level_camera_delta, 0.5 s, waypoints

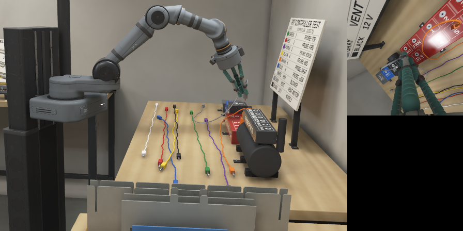R 303 326 1811, 46 87 19, -2 23 -97, 16. Base. Camera 1347, 1 23 97, 100 -3 0

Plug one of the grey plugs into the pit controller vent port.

R524546518500500499484 B500500500
